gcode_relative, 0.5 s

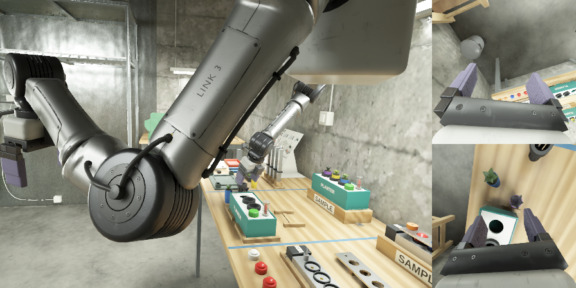R 305 -411 1014, 35 -22 -91, -52 -85 0, 70. L 495 294 1194, 8 -7 -99, 10 -99 7, 94. Base. Camera -4 612 1345, 40 -90 -18, -91 -41 4

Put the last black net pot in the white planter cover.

T1 G91 G1 X51.4 Y-119.5 Z-5.4 A-0.1 B-0.5 C-7.2 S69.6
